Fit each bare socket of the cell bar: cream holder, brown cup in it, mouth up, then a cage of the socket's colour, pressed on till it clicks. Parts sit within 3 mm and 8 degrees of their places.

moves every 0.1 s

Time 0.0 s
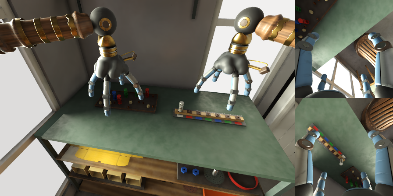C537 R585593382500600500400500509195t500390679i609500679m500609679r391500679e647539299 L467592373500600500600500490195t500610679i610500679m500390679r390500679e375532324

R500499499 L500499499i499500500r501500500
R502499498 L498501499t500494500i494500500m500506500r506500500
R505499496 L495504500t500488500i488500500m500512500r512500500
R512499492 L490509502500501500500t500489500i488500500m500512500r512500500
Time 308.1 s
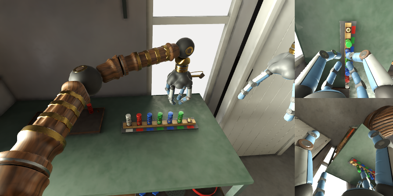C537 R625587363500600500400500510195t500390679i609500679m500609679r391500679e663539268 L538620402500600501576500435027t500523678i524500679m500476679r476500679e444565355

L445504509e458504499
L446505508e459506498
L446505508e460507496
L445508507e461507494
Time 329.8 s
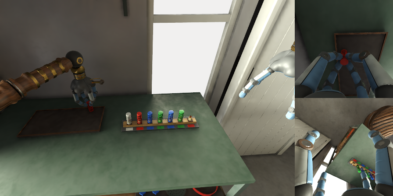C537 R626585363500600500400500510195t500390679i609500679m500609679r391500679e664538268 L410640420500600500576500435020t500521678i519500678m500481678r479500678e366578325

L517484496
L530485494
L539486493e514493513
Re499501504 L547487492e518492516
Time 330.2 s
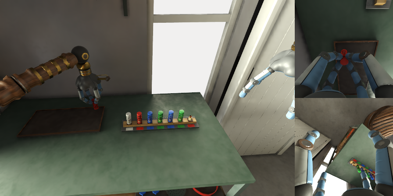C537 R626584363500600500400500510195t500390679i609500679m500609679r391500679e664537268 L422633419500600500576501435020t500521678i519500678m500481678r479500678e369573328

L550487492e521495517
L552488491e523495518
L551492491e525498518
L551489492e527496519
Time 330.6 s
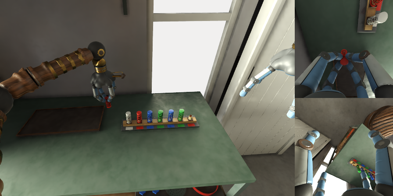C537 R625584363500600500400500510195t500390679i609500679m500609679r391500679e663537268 L441628415499600500576501435020t500521678i519500678m500481678r479500678e378571335

L551489491e529496519
L552490490e530496518
L551491491e532496518
L551490491e534496517
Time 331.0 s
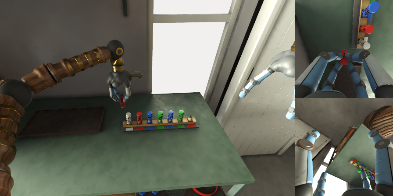C537 R625586363500600500400500510195t500390679i609500679m500609679r391500679e664538268 L467625412499600500576501435020t500521678i519500678m500481678r479500678e390570342

Re499502504 L551490491e536496517
L551490491e537496516
L551489492e539493515
L550492491e540496513
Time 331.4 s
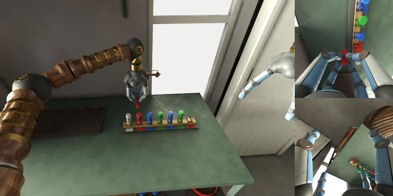C537 R625586363500600500400500510195t500390679i609500679m500609679r391500679e664539268 L487623409499600500576501435020t500521678i519500678m500481678r479500678e405568349

L550490491e541496512
L550489491e543495510
L550489491e545493509
L550491490e546496507
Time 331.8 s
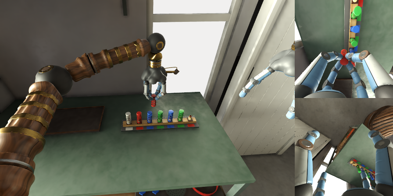C537 R625585363500600500400500510195t500390679i609500679m500609679r391500679e663537268 L513617405499600500576500435020t500521678i519500678m500481678r479500678e423563354

L551488491e547493505
L550491491e549495503
L550491491i474500484m500527483r527500483e550494501
L551493491e551496499
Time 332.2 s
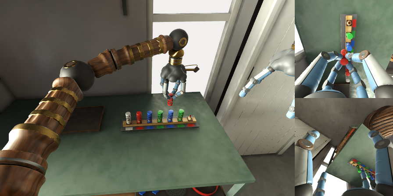C537 R625584363500600500400500510195t500390679i609500679m500609679r391500679e663537268 L533613402499600500576500435020t500521678i519500678m500481678r479500678e444560355

L551497491e552498496
L547506491e549503494
L542514492e545508493
Re500498504 L533522494e535511494
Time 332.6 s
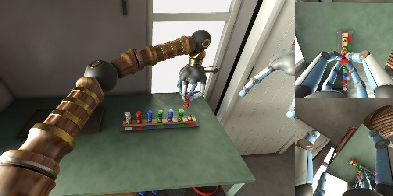C537 R625584363500600500400500510195t500390679i609500679m500609679r391500679e662537268 L557614398499600500576500435020t500521678i519500678m500481678r479500678e464559353

L522529495
L511529497
L504525498
L501516499
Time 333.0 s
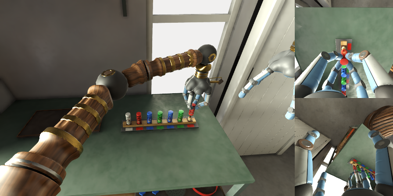C537 R625586363500600500400500510195t500390679i609500679m500609679r391500679e663538268 L564626397499600500576501435020t500521678i519500678m500481678r479500678e470567352

L499509499
L499503499
L499500498
hold
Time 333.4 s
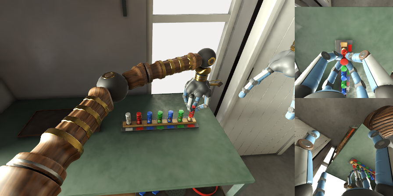C537 R625585363500600500400500510195t500390679i609500679m500609679r391500679e663538268 L564630397500600500576500435020t500521678i519500678m500481678r479500678e470569352

hold
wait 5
L498499499
L497499499
hold
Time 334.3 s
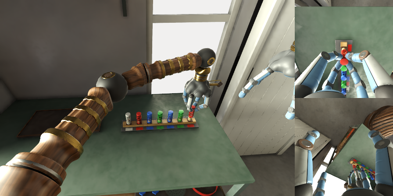C537 R625585363500600500400500510195t500390679i609500679m500609679r391500679e663538268 L564630397500600500576500435020t500521678i519500678m500481678r479500678e469569352

hold
hold
L499500499
L498502500t500481488i473500483m500528482r528500482
L497504500
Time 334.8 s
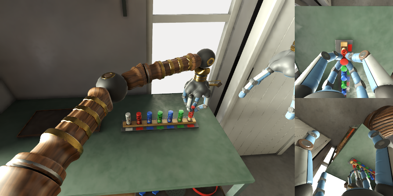C537 R625585363500600500400500510195t500390679i609500679m500609679r391500679e663538268 L563631398500600500576500435020t500521677i519500678m500481678r479500678e469570352

L498504499
L499504499
L499504499
L499504499
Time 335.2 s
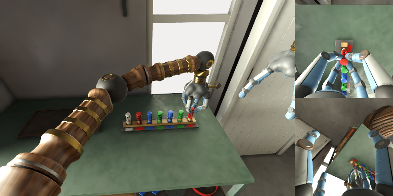C537 R625585363500600500400500510195t500390679i609500679m500609679r391500679e663538268 L563634398500600500576500435020t500520677i519500678m500481678r479500678e469571352

L499503498
L498503499
L498504499e504500499
Re499502504 L499504499
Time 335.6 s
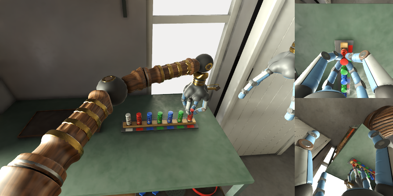C537 R625587363500600500400500510195t500390679i609500679m500609679r391500679e663539268 L563637398500600500576500435020t500520677i519500678m500481678r479500678e469574352

L499504499e505502499
L499505499
L499501499
L499504498
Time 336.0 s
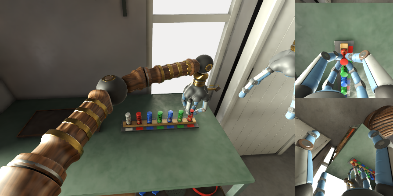C537 R625585363500600500400500510195t500390679i609500679m500609679r391500679e663538268 L563638398500600500576500435020t500520677i519500678m500481678r479500678e469572352

L499503499
L499503499
L499504499
L498505499
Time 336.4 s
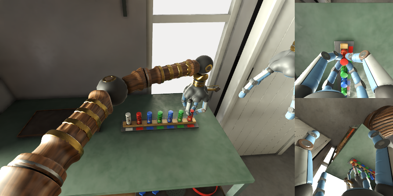C537 R625585363500600500400500510195t500390679i609500679m500609679r391500679e663538269 L564638398500600501576500435020t500520677i519500678m500481678r480500677e469573353

L498507499
L498508499
L498509499
L498511499
L498512499t500482490i472500482m500529481r527500483
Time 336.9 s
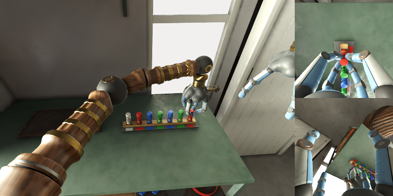C537 R625585363500600500400500510195t500390679i609500679m500609679r391500679e663538269 L564638398500600501576500435019t500520677i519500678m500481678r480500677e469573353

L499513499
L499514498
L499500500500500500500
L498500499
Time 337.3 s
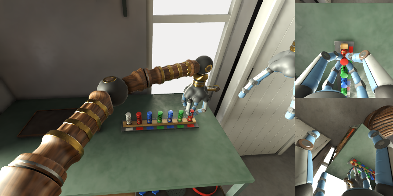C537 R625586363500600500400500510195t500390679i609500679m500609679r391500679e663538269 L564638398500600500576500435020t500521678i519500678m500482678r479501677e469573353

L498501499
hold
hold
hold
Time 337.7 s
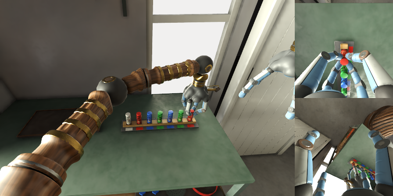C537 R625585363500600500400500510195t500390679i609500679m500609679r391500679e663538269 L564638398500600501576500435020t500521678i519500678m500482678r480501677e469574352

L498499499500500501500
L498498499
L498497498
hold
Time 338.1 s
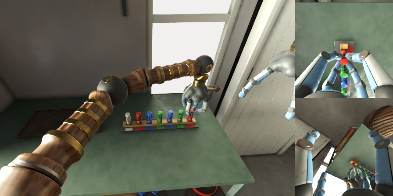C537 R625585363500600500400500510195t500390679i609500679m500609679r391500679e662538268 L563638398499600500576501435020t500521678i519500678m500482678r480501677e469573352

hold
L498498499t500490495i485500492m500515492r514500492
L498499499t500499500i499500500m500501500r501500500
Lt500501500i501500500m500499500r499500500
L498500499t500501500i501500500m500499500r499500500
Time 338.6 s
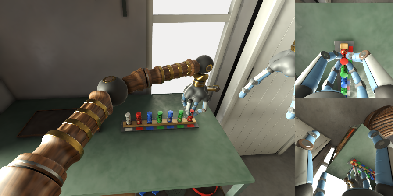C537 R625585363500600500400500510195t500390679i609500679m500609679r391500679e663538268 L564638398500600500576501435022t500522679i520500679m501481679r479501678e469573352

L498502499t500502499i501500499m500499499r498500499
Lt500502499i502500499m500498499r498500499
L499501499t500503499i502500499m500497499r497500499
Lr499500500
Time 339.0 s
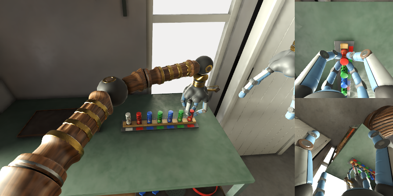C537 R625585363500600500400500510195t500390679i609500679m500609679r391500679e663538268 L563639398499600500576501435027t500525678i523501678m501478678r476501677e469574352

L499500498t500501500i502500500
Lt500500501i503500501m500496501r499500501
Lr498499501
Lt500500501i502499501m499497501r498499501
L499498499t500503500i505499500m499495500r495499501
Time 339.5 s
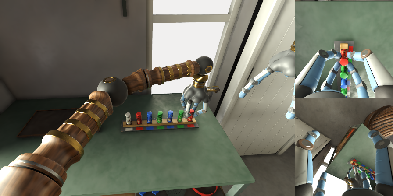C537 R625585363500600500400500510195t500390679i609500679m500609679r391500679e663538268 L563639398499600500576501435033t500527678i526501678m501474678r475500678e469574352

L499494499t500509500i510500500m499490501r490500501
L499489499t500513500i513500500m500487500r487500500
L497481497r490500500
L494473494m500494500e498487501
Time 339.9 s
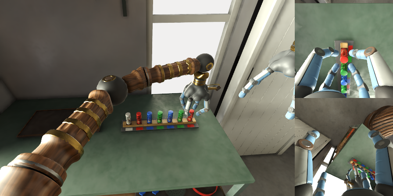C537 R625585363500600500400500510195t500390679i609500679m500609679r391500679e663538268 L563636398499600500576501435053t500537679i536500678m500464678r464500678e469572352

L491464489e493482502
Re500504505 L489458486e490480502
L487459485499500499500e490482501
Re497505504 L488463485e492485500
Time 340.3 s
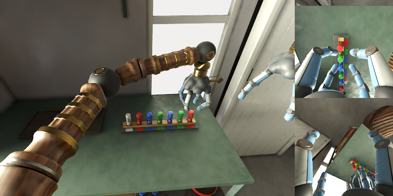C537 R625586363500600500400500510195t500390679i609500679m500609679r391500679e663539269 L559618392500600501576500435060t500540679i540500679m500461679r461500679e462563354

L490467488e495485500
L492475490
L494485493
L497490496
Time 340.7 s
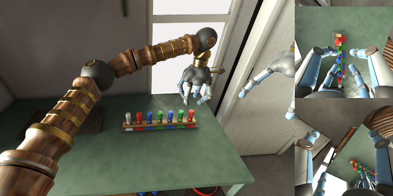C537 R625586363500600500400500510195t500390679i609500679m500609679r391500679e663538268 L556608388501600500576500435060t500540679i540500679m500461679r461500679e459559354

L498495497
hold
hold
hold
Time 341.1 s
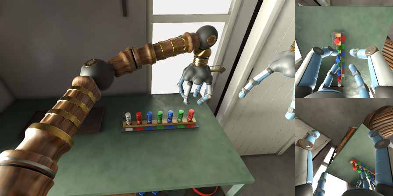C537 R625586363500600500400500510195t500390679i609500679m500609679r391500679e663538268 L556607388500600500576500435060t500540679i540500679m500461679r461500679e459558354

hold
hold
hold
hold
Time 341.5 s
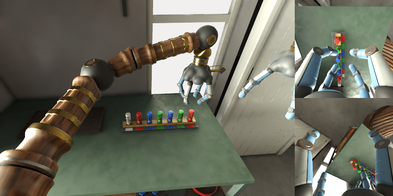C537 R625586363500600500400500510195t500390679i609500679m500609679r391500679e663538268 L556607388500600500576500435060t500540679i540500679m500461679r461500679e459558354

hold
hold
hold
hold
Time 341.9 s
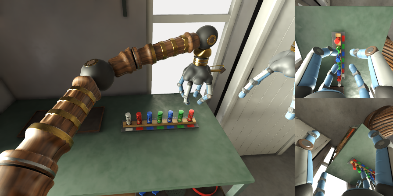C537 R625586363500600500400500510195t500390679i609500679m500609679r391500679e663538268 L556607388500600500576500435060t500540679i540500679m500461679r461500679e459558354

done
